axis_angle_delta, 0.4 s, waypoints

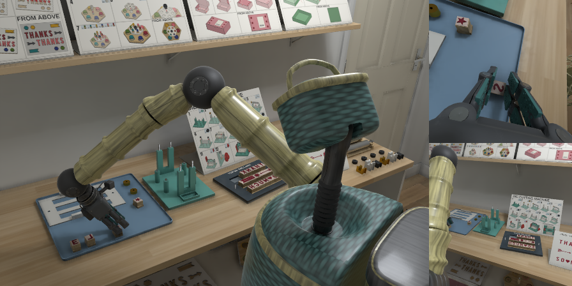R 728 26 47, -16 -51 -84, -96 29 0, 26. Camera -225 672 914, 58 -68 -45, -75 -66 3

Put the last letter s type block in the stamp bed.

position: -0.2 -0.4 4.1; rotation: 0.77 -0.62 -0.14 0.1; gripper: 0.0
